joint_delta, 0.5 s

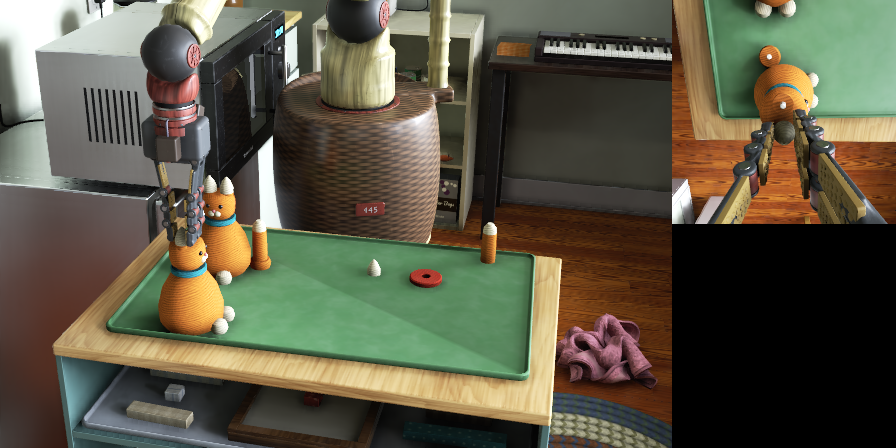R joints 31 34 21 69 -1 55 -13, 628 -381 1001, 1 0 -100, 31 95 0, 21. Torso joints 267. Camera 1997 -322 1628, -90 12 -42, 13 99 0

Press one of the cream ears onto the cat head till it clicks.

R500503499498500504500519
